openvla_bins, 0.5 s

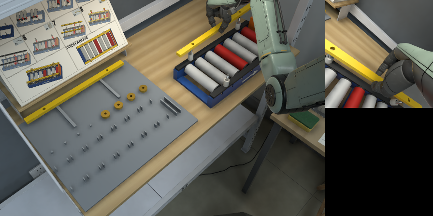R 200 -296 1127, 7 56 82, -66 -59 46, 6, tips 19 38 149, 21 73 150, 8 54 76, -14 51 68. Base. Camera 855, -1 -61 -80

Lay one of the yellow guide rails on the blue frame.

128 131 131 127 131 130 0 128 128 128 128 128 128 128 128 128 128 128 128 128 128 128
